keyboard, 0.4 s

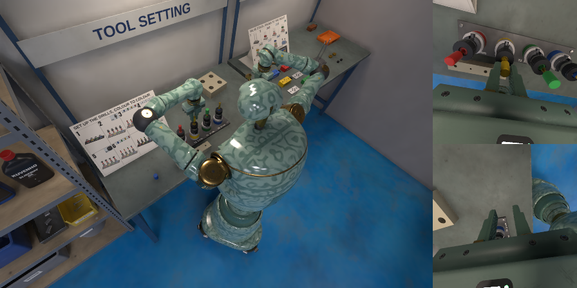R 297 823 953, 1 100 0, 66 0 -75, 30. L -57 890 760, 0 100 -1, 78 1 63, 17. Base. Camera 1069, 6 83 56, 100 -7 0

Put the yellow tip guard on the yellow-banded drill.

L> d1 s1 z15
